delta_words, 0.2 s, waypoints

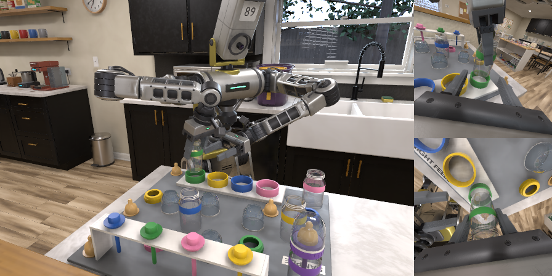R -47 330 812, -26 94 22, -66 -1 -75, 55. L 16 355 857, -81 17 -56, -56 0 83, 68. Base. Camera 450, -1 33 94, 100 2 0

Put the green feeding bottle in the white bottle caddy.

R right 1 down 1 away 1 tipaway 0 close 6 L right 0 tipaway 0 B500500500
